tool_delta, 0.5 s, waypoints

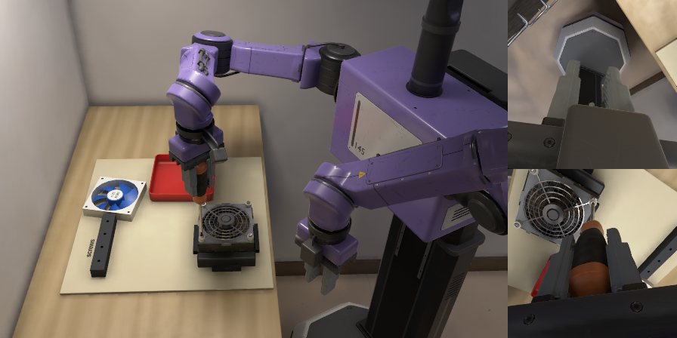R -94 719 817, 0 100 1, -74 0 -67, 30. L 133 765 619, 0 100 0, -68 0 74, 27. Camera 948, 1 64 77, 100 -2 0

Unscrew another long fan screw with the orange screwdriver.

R501500495500501615490 L500499500500500500500
